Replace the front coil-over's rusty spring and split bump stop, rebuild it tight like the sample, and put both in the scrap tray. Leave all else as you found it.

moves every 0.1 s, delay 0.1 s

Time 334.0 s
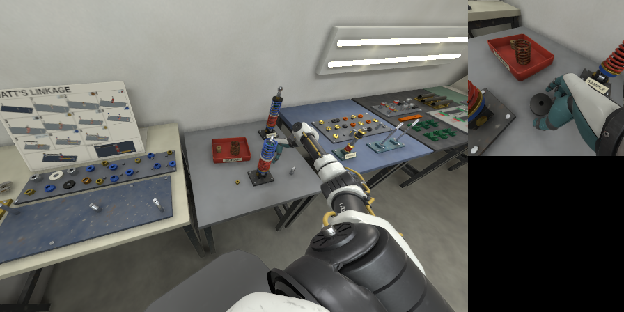C547 R554658389466591476442500582045t515506625i515588626m506543574r490540566l479539559e584601303 E468543

R498500498t500504500i500496500
Rt500504500i500496500
Rt500503500i500496500
Rt500503500i500496500
Rt500503500i500495500
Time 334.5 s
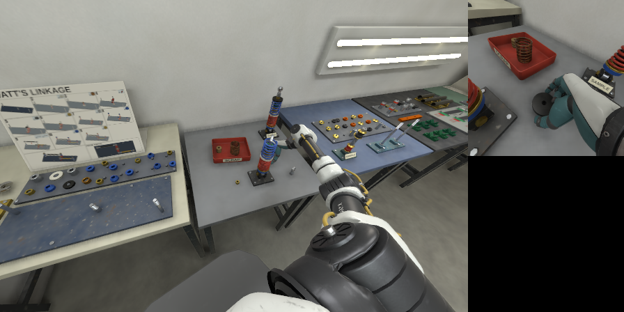C547 R554659389466591475442500581037t515511625i516582626m506543574r490540566l479539559e584601303 E468543

Rt500503500i500495500
Rt500499500i499500500
Rt500504500i500496500
R500498498t500508499i500492499m500500497r500500497l500500498
Rt500512499i501489499l501500497
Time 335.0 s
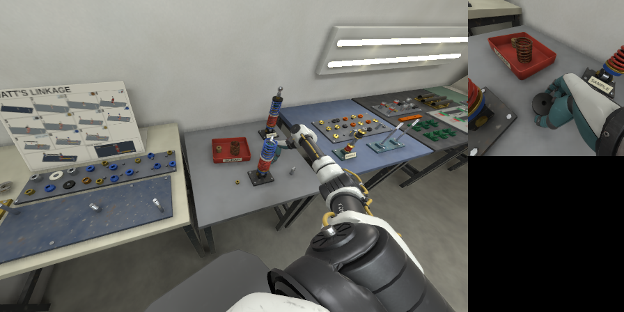C547 R554659389466591475442500581034t515512625i515579626m506543574r490540565l479539559e584601303 E468543

Rm500500497r500500497
Rt500513498i501487498m500500497r500500497l501501497
Rm500500497r500500497
Rt501513499m500500497l500500498
R499493498m500500497r500500497l500500498
R499485498
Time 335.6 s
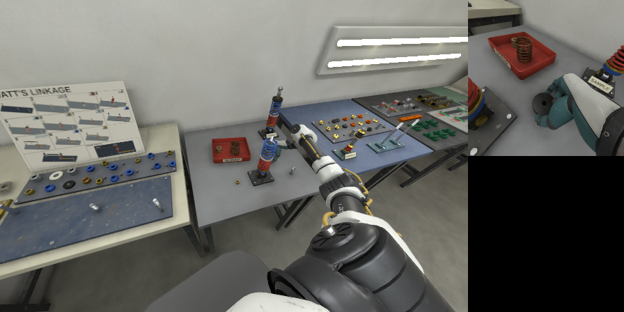C547 R554659389466591475442500581033t515513624i515578625m506543568r490540560l479540555e584601303 E468543

R500471499500499500500m500500497r500501497l500501498
R500457499500496500500
R500445498500493500500m500500497l500501498
R500441497500490500500m500501498r499501499
R500438496500487500500
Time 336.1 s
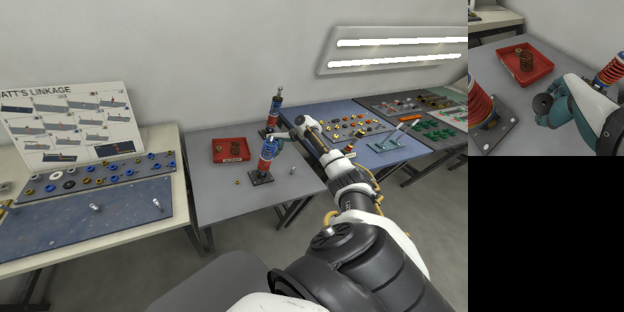C547 R554641388467591473437500577033t515513624i515578625m507544564r490541557l479541552e590592304 E468543

R500438495500485500500
R500439494500485500500t500513499m500501499r500501499l500501500
R501440491500484500500
R502440487500483500500
R504442481500483500500
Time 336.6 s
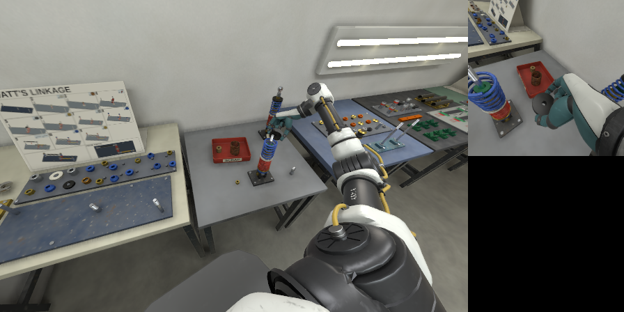C547 R554611386476591466419500558034t515513625i515578625m506545563r490542556l478542551e587582312 E468543

R504449472500484500500
R503457460500484500500
R493465454499485500500
R478468456499486500500
R466476464499489501500
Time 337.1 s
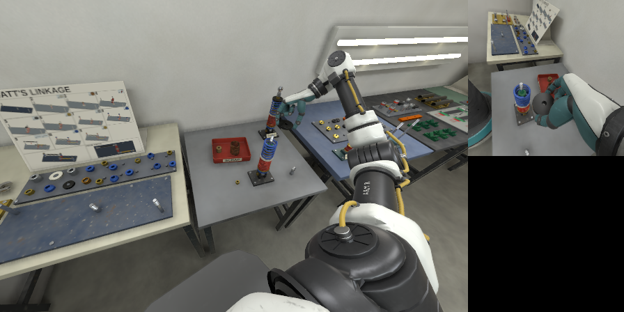C547 R554589369486591461406501534034t514513625i515578625m506545562r490542556l478542551e596571308 E468543

R462488472499491501500
R469501482499494501500
R481511490
R493513496
R499507498500500500500
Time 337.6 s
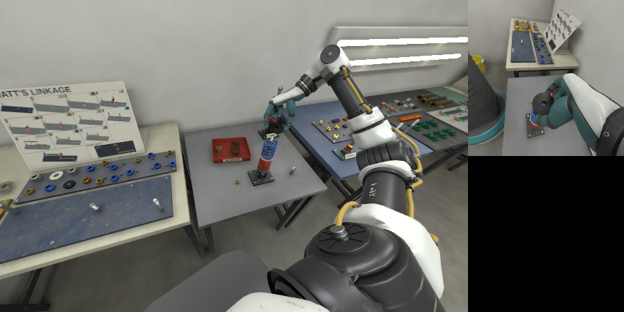C547 R541588360491591459403500523034t514513625i515578625m506545562r490542556l478542551e598572306 E468543

hold
R499498498
hold
hold
R500500498
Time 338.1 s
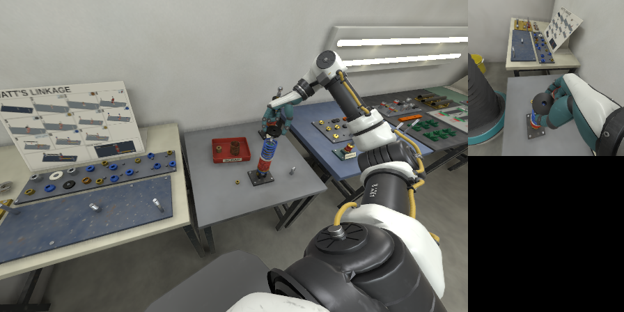C547 R541589359491591459403500523034t514513625i515578625m506545562r490542556l478542551e598572306 E468543

R499502498
R499504498
R499504499
R500504499
R500504499
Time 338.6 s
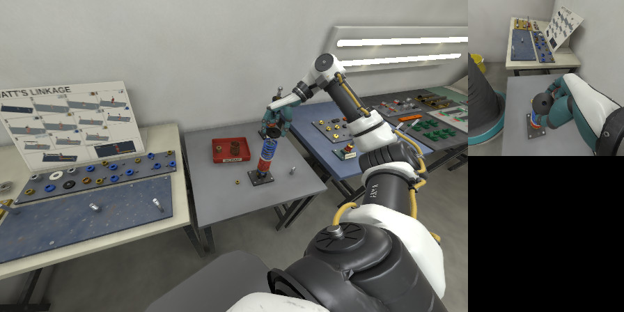C547 R541591359491591459403500523034t514513625i515578625m506545562r490542556l478542551e598572306 E468543

R500504498
R499504498
R499504498
R499504499
R500504499
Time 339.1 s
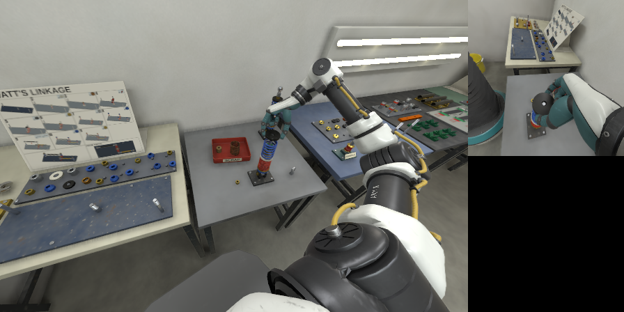C547 R541595359491591459403500523034t514513625i515578625m506545562r490542556l478542551e599572305 E468543

R500504499
R500504498
R499504498
R499504498
R499504499
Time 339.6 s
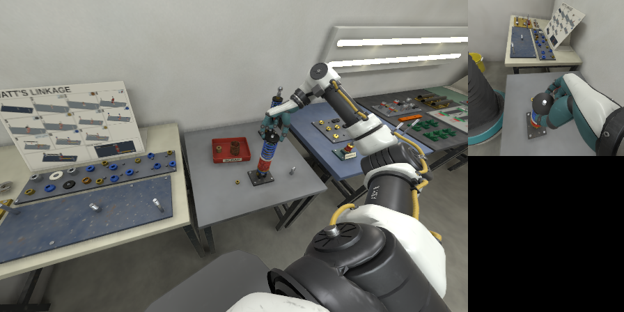C547 R541598359491591459403500523034t514513625i515578625m506545562r490542556l478542551e599573304 E468543

R500504499
R500504498
R500504498
R499503498
R499501499
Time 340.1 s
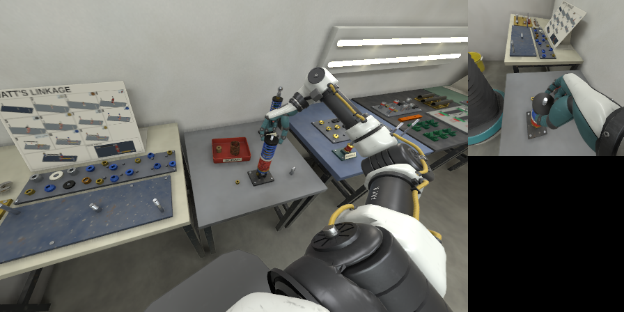C547 R541601359491591459403500523034t514513625i515578625m506545562r490542556l478542551e600573304 E468543

hold
hold
Rt500512498i502490499
Rt500504500i501500501m500499502
Rt500492502i500510502m500499505r500499502l501499501
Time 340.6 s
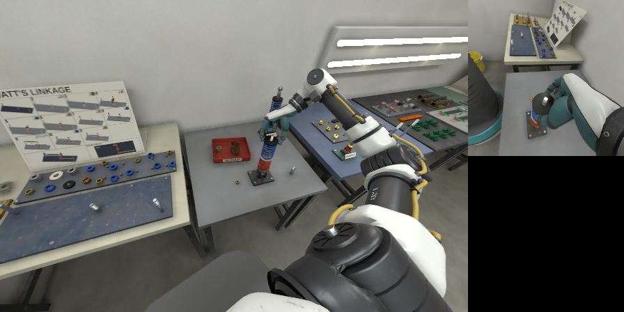C547 R541601359491591459403500523034t514513624i516579626m506545563r490542556l478542551e599573304 E468543

Rt501482500i500523499m500499508r500499503l500500503
Rt501481499i500525497m500501508r500498507l500499504
Rt501483498m500500506r500499505l501498506
Rt500489498m500500504l500499503
Rr500500502
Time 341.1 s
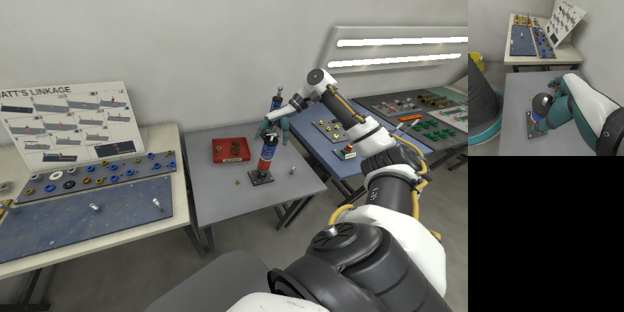C547 R541601359491591459403500523071t515489623i515605624m506544573r490541563l478540557e599573304 E468543

Rr500500502l500500502
Rr500500502
Rr500500502
hold
Rr500500501l501499501
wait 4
R500491499t500508502i500492502
R500481499t500516501i500482498
R500466500502502499500t500515500i500483497
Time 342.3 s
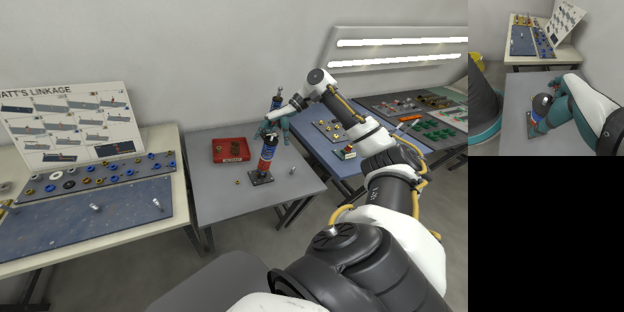C547 R541600360491591459403500523067t515491624i515601625m506544574r490540566l479539560e599573304 E468543

R499455502504505498500t500511496i500487490
R497447503506508497500t500508491i501488484
R494444505508511496500t501512484i501489487
R488447510509512495500i501490492
R480454516510514494500t501511490i500497498
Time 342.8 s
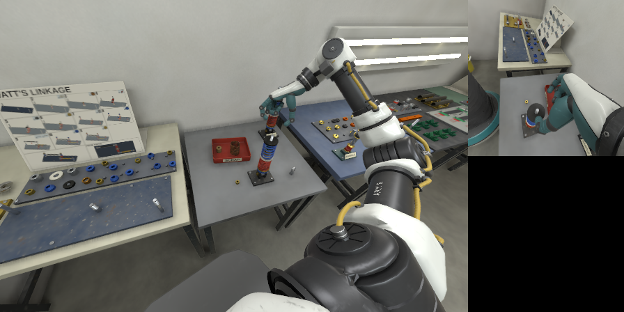C547 R540577362491595469406502535032t516513613i516576608m506544574r490540566l479539560e595570309 E468543

R470477521510514494500t500509496i500495500
R463501524510515494500t499500500i500498500
R461523518510514494500t500501499i501494499m500500498r500500498l500501498
R462534508510514494500t500502500i500498500m500500501r500500501l500501500
R468540490510513495500t501504499r500500501
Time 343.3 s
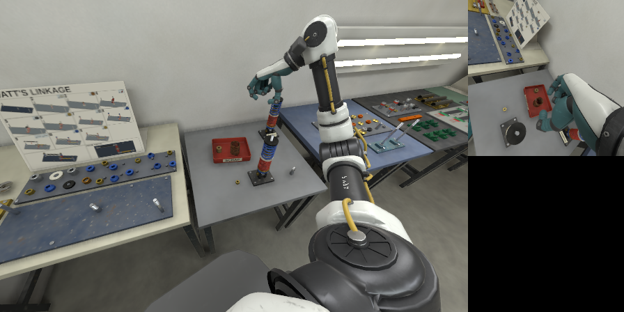C547 R525574373495599487418503557022t516520607i517570607m506544573r490540565l479539559e574585319 E468543

R475540474509512496500r500500501l500500501
R483539464507509496500i500498499m500499500
R488539462505506497500t500501500i500501500
R492544467i500501500
R494548474
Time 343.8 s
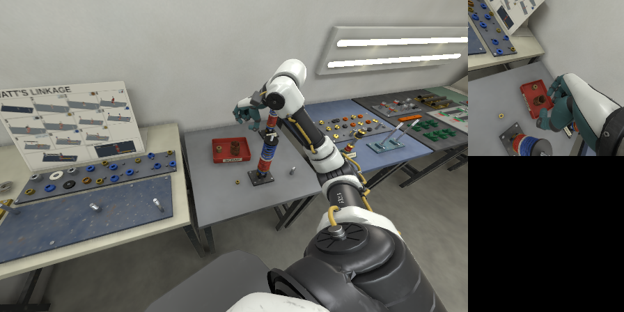C547 R515595360500600500429500570018t517524606i517569607m506543574r490540566l479540560e587594306 E468543

R495552481
R495553486
R496555489
R497556491
R498555494
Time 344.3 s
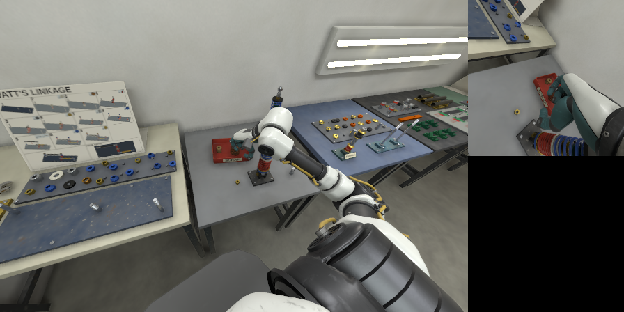C547 R513622352500600500428500570018t517524606i517570607m506543574r490540566l479540560e589608291 E468543

R498555495
R498553496
R499548497
R499536499
R499522499
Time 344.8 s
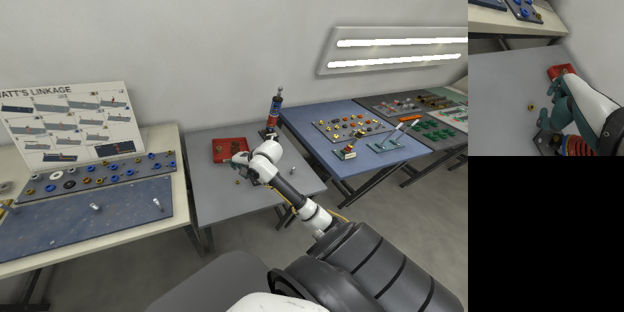C547 R513649351500600500428500570018t517524606i517570607m506543574r490540566l479540560e578625275 E468543

R499510499
R500504499
hold
hold
hold
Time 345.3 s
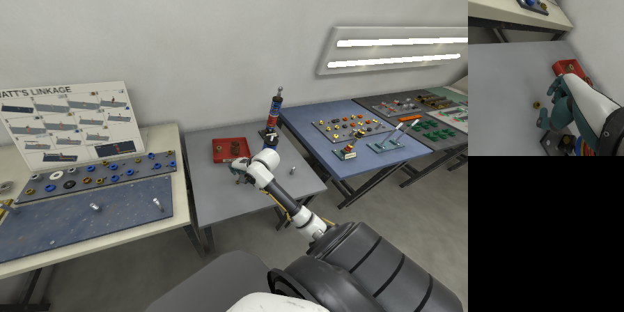C547 R513653351500600500428500570018t517524606i517570607m506543574r490540566l479540560e577626273 E468543

hold
R499499499
Re499496497
Re496494495
Re495491494
Re494491493
R499500499e493489492
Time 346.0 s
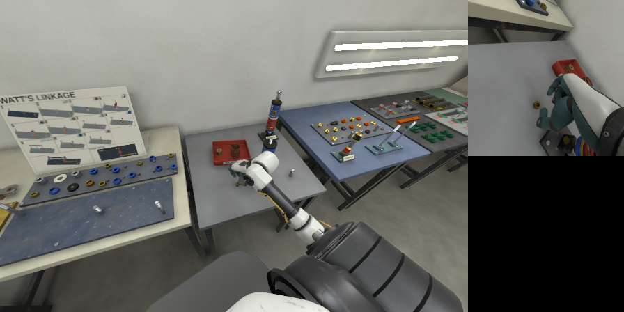C546 R512658352500600500428500570018t517524606i517570607m506543574r490540566l479540560e574629272 E468543

Re492487491
Re492485491
Re492484491
Re492483492
Re492482493
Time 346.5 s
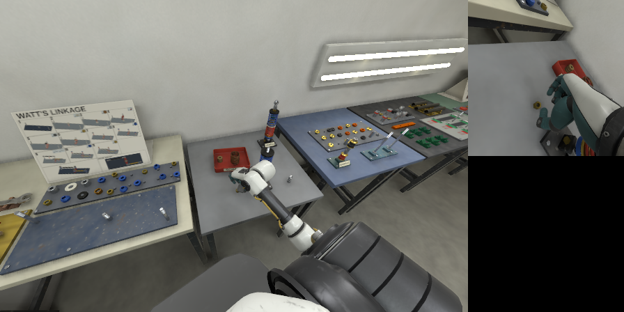C545 R510669356500600500428500570018t517524606i517570607m506543574r490540566l479540560e567633271 E468543

Re493481493
Re493480494
Re493480494
Re493480495
Re493480496
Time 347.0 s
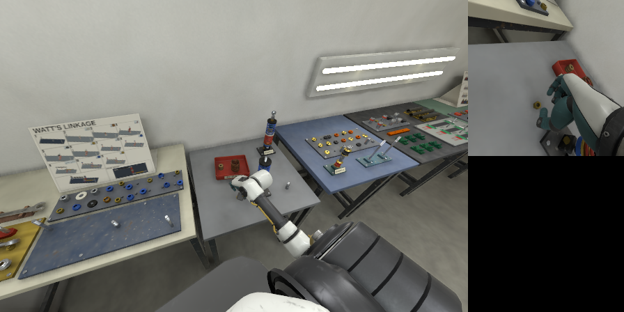C544 R508681358500600500428500570018t517524606i517570607m506543574r490540566l479540560e560635271 E468543

Re494479497
R499498500e493479498
Re494479498
Re495482499
Re496485500
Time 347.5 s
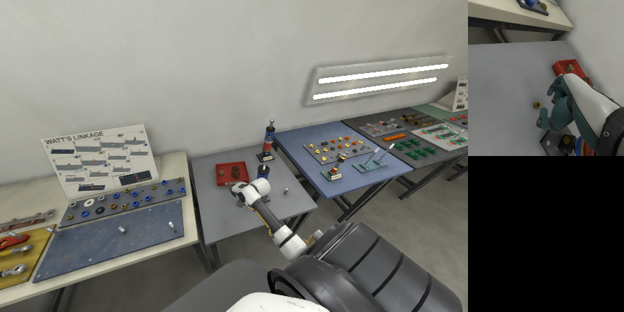C543 R507692360500600500428500570018t517524606i517570607m506543574r490540566l479540560e556637271 E468543

R499499499e497488500
Re499491500
hold
hold
hold
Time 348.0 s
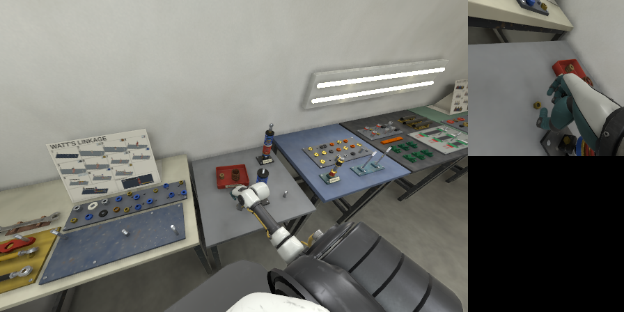C543 R507697360500600500428500570018t517524606i517570607m506543574r490540566l479540560e554637271 E468543

hold
hold
R499497500
R498497500
R497497501 B498499499
R495498502 B496499499
